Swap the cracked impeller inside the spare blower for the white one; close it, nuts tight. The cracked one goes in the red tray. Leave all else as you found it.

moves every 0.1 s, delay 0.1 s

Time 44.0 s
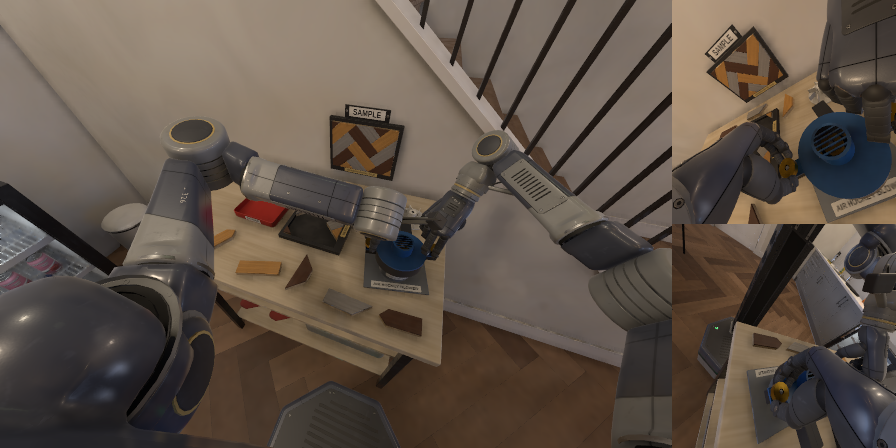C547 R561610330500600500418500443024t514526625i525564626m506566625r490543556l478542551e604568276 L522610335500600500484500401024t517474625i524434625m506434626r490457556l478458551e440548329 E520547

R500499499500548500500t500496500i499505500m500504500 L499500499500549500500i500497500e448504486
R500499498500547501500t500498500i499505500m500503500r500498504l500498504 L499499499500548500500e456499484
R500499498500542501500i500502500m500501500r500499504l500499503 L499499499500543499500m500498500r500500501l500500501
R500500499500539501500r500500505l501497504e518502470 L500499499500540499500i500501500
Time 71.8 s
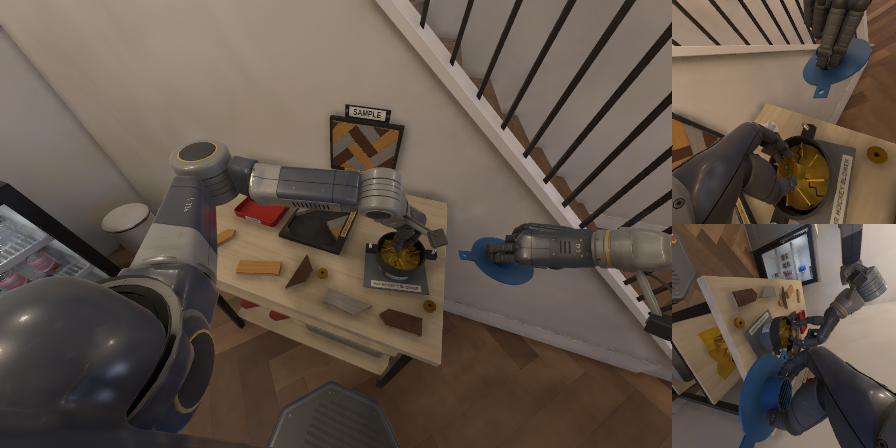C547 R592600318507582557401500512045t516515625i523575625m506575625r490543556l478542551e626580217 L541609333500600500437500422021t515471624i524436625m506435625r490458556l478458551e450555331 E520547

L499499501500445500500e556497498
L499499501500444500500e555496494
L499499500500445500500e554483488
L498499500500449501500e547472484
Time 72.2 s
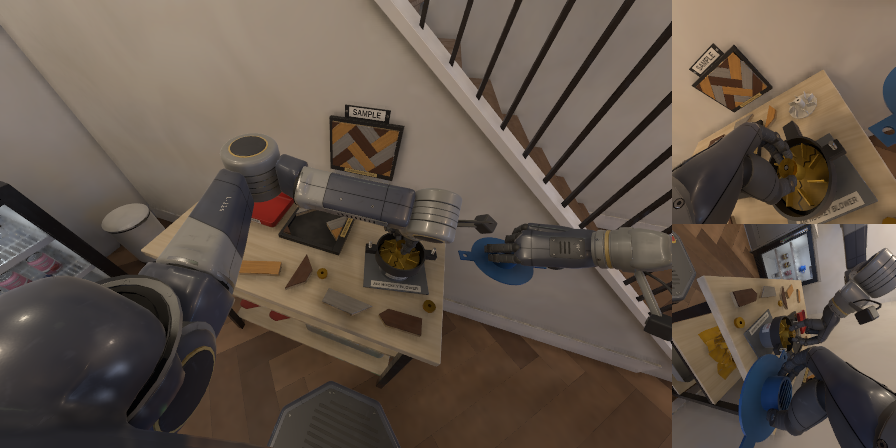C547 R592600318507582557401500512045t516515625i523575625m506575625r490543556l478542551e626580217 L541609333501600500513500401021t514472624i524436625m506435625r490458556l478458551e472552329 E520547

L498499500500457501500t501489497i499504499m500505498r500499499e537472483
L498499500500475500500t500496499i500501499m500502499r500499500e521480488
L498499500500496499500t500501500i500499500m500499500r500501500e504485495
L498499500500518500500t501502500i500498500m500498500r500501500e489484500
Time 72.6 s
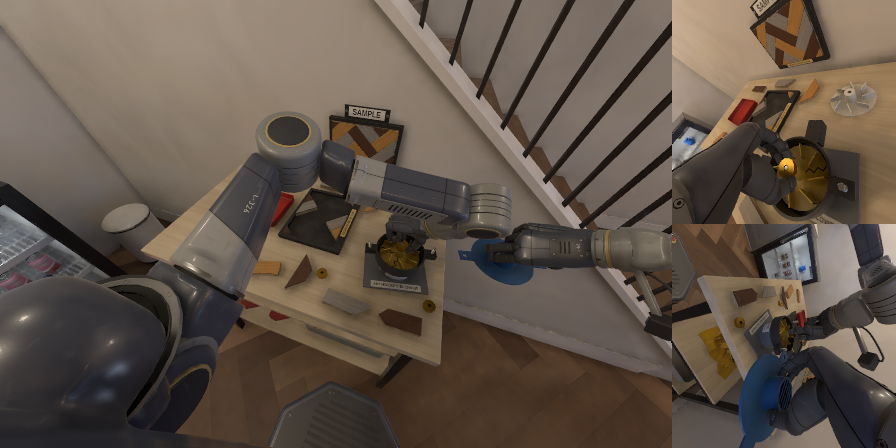C547 R592600318507582557401500512045t516515625i523575625m506575625r490543556l478542551e626580217 L541609333500600501559500419023t513473624i524436625m506434625r490457556l478458551e482542324 E520547

L498499499499534500500t501503500i500496500m500497500
L498499499499546500500
L498500499500553500500
L498500499500555500500m500499500r500501502l500501501e447498508
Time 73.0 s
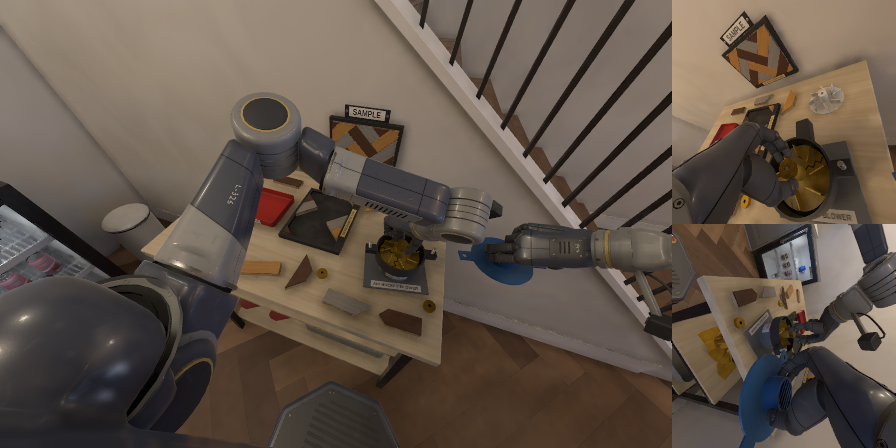C547 R592600318507582557401500512045t516515625i523575625m506575625r490543556l478542551e626580217 L541609333500600500518500402029t515476624i524433625m506431625r490458556l478458551e472538326 E520547

L499499499500555500500i500499501r500501504l501503503e445500505
L500499499500552499500l501502505
L500499498500547499500e456511501
L499500499500543500500r500500504l500500502
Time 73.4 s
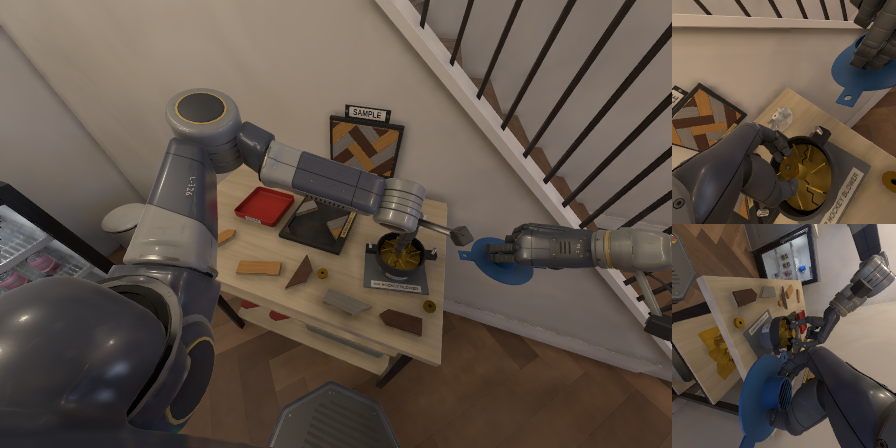C547 R592600318507582557401500512045t516515625i523575625m506575625r490543556l478542551e626580217 L541609333499600500441500419031t515476624i524431625m506431625r490459560l479461554e450539328 E520547

L499499500499539499500i500499500l500500502
L499499500499536499500r500499503e481521501
L499499500500536499500r500500502l500500502
L500499499500537499500r500500502
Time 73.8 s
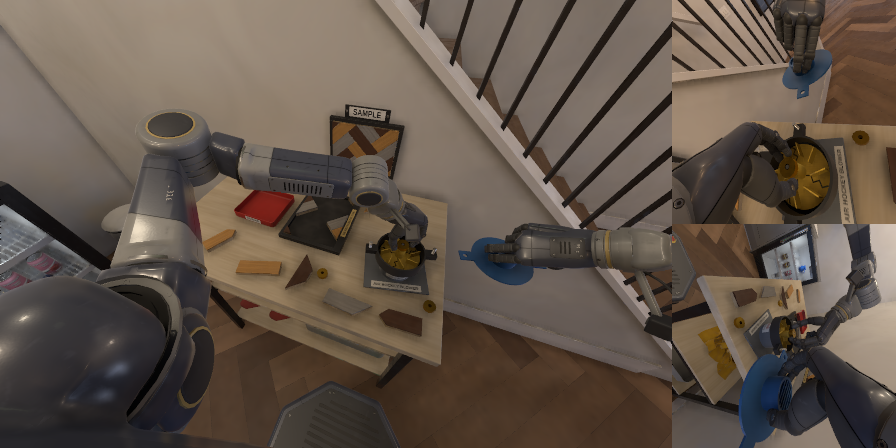C547 R592600318507582557401500512045t516515625i523575625m506575625r490543556l478542551e626580217 L541609333500600500406500466031t515476624i524430626m506431625r490459564l478461557e439545328 E520547

Re500500501 L500499499500537500500l501500502e505552505
L499500499501540500500e519559504
L498501499501547500500e529546502
L499501500501552500500
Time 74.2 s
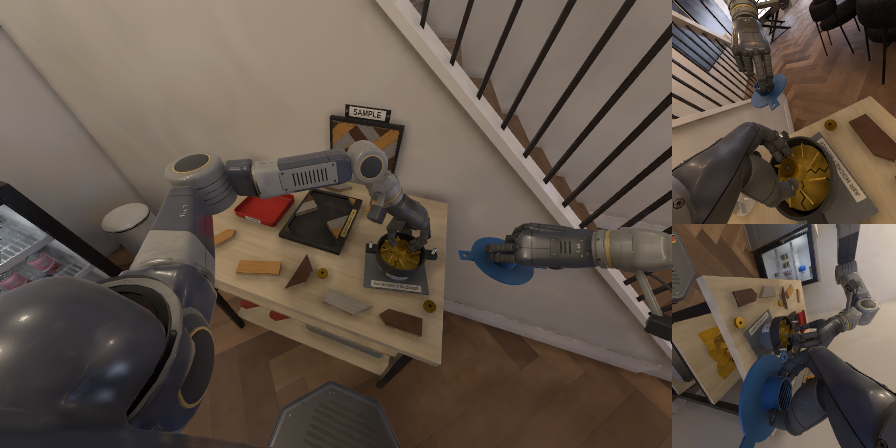C547 R592600318507582557401500512045t516515625i523575625m506575625r490543556l478542551e626580217 L541609333500600500402500522031t515477624i524430626m506431625r490459565l479461559e440566330 E520547

L500500499500555500500
L499499498500554500500t500495500i500506500m500505500e555491501
L499498499501548500500
L499498500501537500500t500495500i500506500m500505500
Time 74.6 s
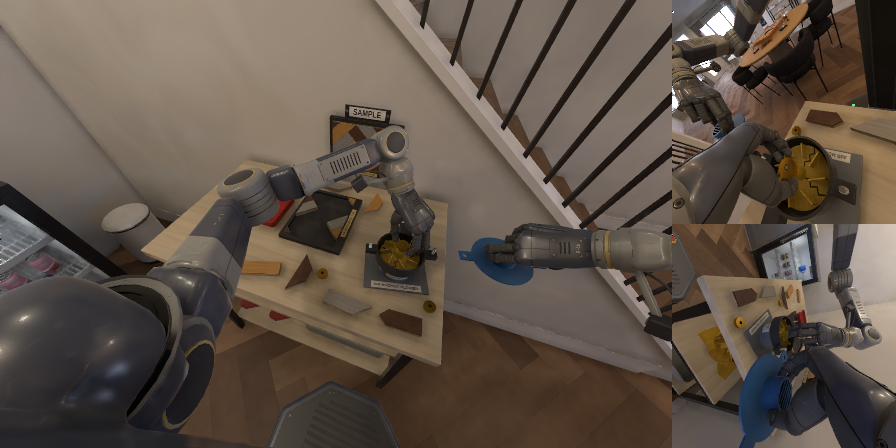C547 R592600318507582557401500512045t516515625i523575625m506575625r490543556l478542551e626580217 L541610333500600499447501585029t515475624i524431626m506432625r490459566l479461560e460570331 E520547

L499499499501519500500t500501500i500504500m500505500
L498500500501499501500t500499499i499502499m501500500
L497500500501477501500t500493498i499504498m500501499l500500499e477503504
L497500501501460500500t501486497i499506498m500503498r500500497l500500497
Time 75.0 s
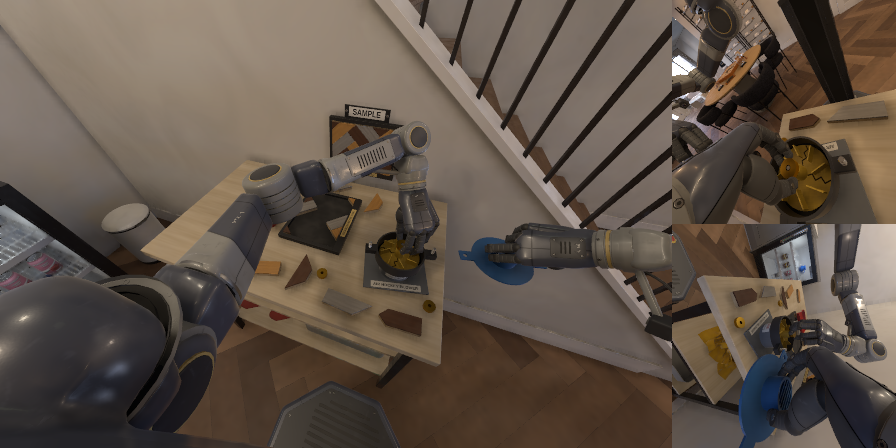C547 R592600318507582557401500512045t516515625i523575625m506575625r490543556l478542551e626580217 L541609333500600500471500596024t515475624i524435626m507436625r490459566l479461560e465568330 E520547

L498500500500451499500t503484496i499508498m499507497e448510502
L498499500500446499500r500500497l501500497
L498499499500446500500i498509498r500500497l501499498e454499497
Rt501523495 L499499499500449500500t504487497l501499498
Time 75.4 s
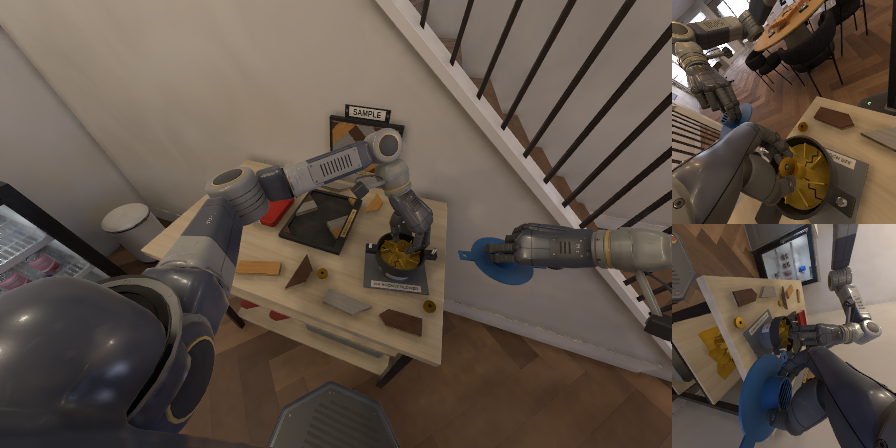C547 R592600318507582557401500512045t516515625i523575625m506575625r490543556l478542551e626580217 L541609333500600500420500560021t513472624i524435626m506436625r490459563l479461556e450571331 E520547

L499499499500453499500r500500497l500500498e472484497
L499499499500456499500
L499499499500458499500r500499497l500500498
Re500501501 L499499499501459499500e503484501
